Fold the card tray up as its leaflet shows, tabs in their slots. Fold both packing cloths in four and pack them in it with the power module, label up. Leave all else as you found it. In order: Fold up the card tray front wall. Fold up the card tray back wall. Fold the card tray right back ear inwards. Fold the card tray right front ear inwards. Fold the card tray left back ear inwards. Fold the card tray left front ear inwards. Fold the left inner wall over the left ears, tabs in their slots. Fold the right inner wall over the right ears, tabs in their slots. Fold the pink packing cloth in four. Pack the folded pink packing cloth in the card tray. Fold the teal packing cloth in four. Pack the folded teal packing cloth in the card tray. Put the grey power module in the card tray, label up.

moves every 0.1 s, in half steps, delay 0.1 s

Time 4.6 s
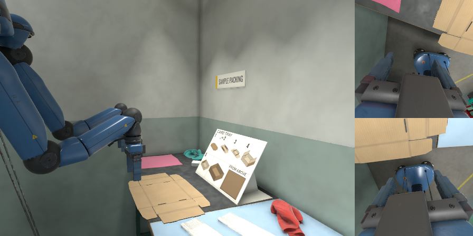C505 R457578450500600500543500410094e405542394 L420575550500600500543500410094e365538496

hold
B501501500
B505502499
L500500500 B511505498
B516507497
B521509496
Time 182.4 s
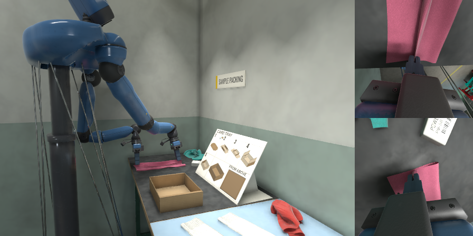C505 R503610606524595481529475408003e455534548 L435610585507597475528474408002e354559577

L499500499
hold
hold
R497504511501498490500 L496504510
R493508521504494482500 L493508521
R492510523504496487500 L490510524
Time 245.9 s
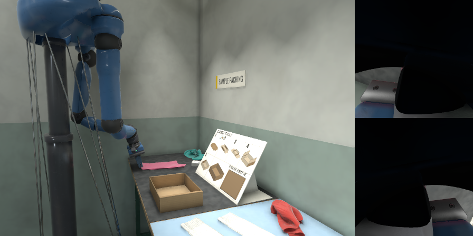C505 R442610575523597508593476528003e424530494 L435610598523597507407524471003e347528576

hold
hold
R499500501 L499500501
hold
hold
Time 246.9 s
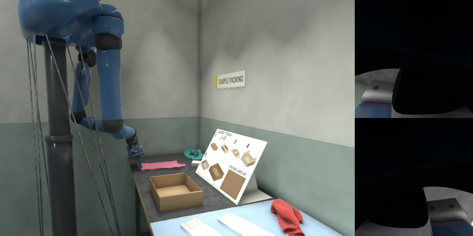C505 R441612574523597507593476528003e424530494 L433612598523597508407525471003e346528576

L499498499
R497500500500500500527 L499498499500500500527
R497498500
R497498500500500500530 L497498500500500500537
hold
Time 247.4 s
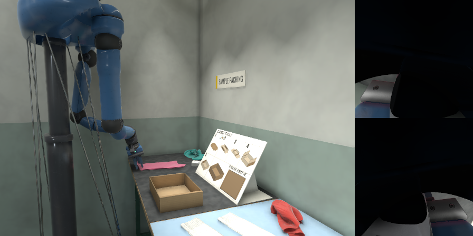C505 R440611574523597507593476528038e424530494 L433611597523597508407525471019e346528576

R499494499 L499494499499500501500
R506472500497500506500 L504472501497500506500
R511448503497500511500 L513450504497500511500
R514438506497500514500 L516440504497500514500
R520442503496500513500 L521440504496502513500
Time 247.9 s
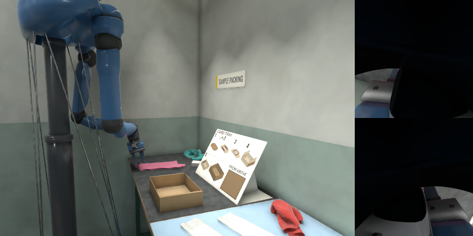C505 R441603575518598506594481529040e424530493 L434604598518598506406519471040e347528576

R542452500497500508500 L541454502497506508500
R562462495497500506500 L562470500499508507500
R572468493497500506500 L572476499499510507500
R575470493499500504500 L574476498500512506500
R575468491499500504500 L574476498500512506500
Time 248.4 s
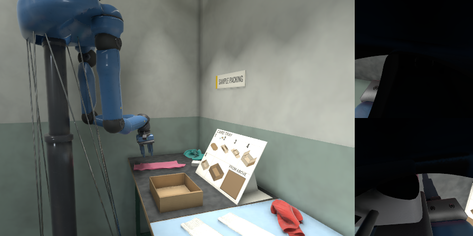C505 R458591574509599504595490529040e426530496 L451593598510599503403510479040e367530581

R572466491497500503500 L572476499499512504500
R571468492497500503500 L572474499499512504500
R572468493499500504500 L571474498500510506500
R574468492499500504500 L571476498500510506500
R574468492499500504500 L574476498499512504500
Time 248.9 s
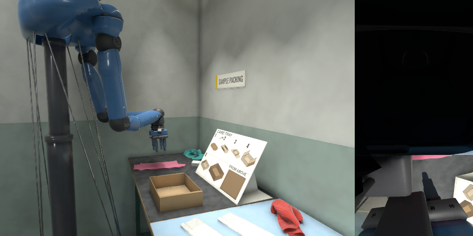C505 R476583572505600502595494530040e430529502 L469586598505600502401506488040e385527584

R574468492499500504500 L574474498499512504500
R574468492497500503500 L572474499499510504500
R571468492497500503500 L572476499499510504500
R567470493499500504500 L566476499500510503500
R541480496 L541484499500506503500
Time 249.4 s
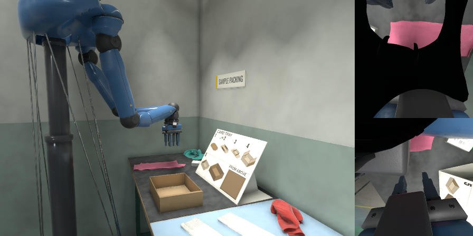C505 R498573569500600501595500530040e444525511 L491579597501600500400501500040e411516586

R511492497
R499498499
hold
hold
hold
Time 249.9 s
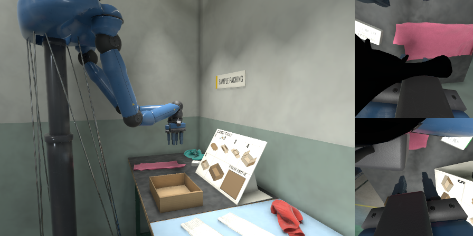C505 R500572569500600501595500530040e445525512 L492579597500600500400500500040e414515587

R501504501 L503504500
R500514500e501514501 L503514500e499514499
R500528500e501530501 L500526500e497532500
R499540499e501540501 L497540500e497542500
R500548500e500540500 L500548500e500542500
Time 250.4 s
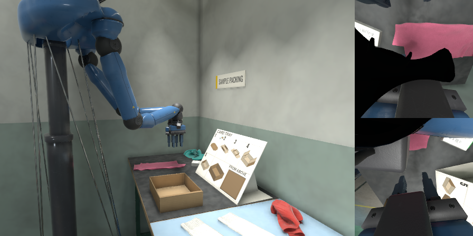C505 R500578569500600501595500530040e445530512 L493585597500600500400500500040e414520587

R500552500e500542500 L500552500e500542500
R500544500e500542500 L500544500e499542499
R500540500e500540500 L500540500e497542500
R499538499e500540500 L500538500e499540499
R499538499e500540500 L500540500e500540500
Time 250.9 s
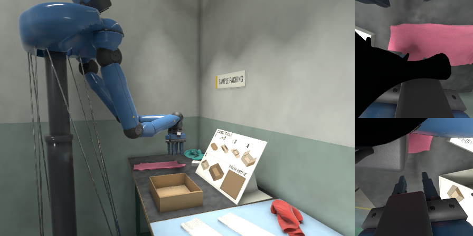C505 R500591569500600501595500530040e445542512 L493598597500600500400500500040e414532587

R500538500e501540501 L500538500e500542500
R500540500e501540501 L500538500e499542499
R500538500e501540501 L500538500e497542500
R500530500e501540501 L500530500e497542500
R500516500e501528501 L500516500e497530500
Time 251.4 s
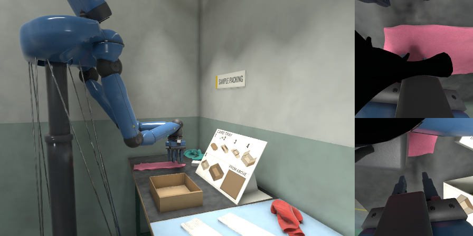C505 R500602569500600501595500530040e445553512 L493608597500600500400500500040e414543587

hold
hold
L499500499
hold
hold
L500516503
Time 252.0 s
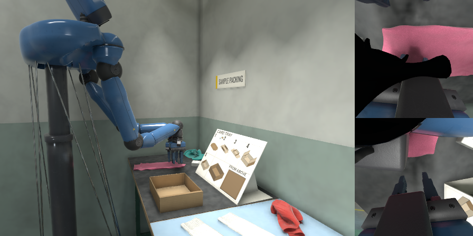C505 R500602569500600501595500530040e445555512 L493608597500600500400500500040e414544587

L499530504500502500500
L497526503
L499514501
L500508500
L500506500
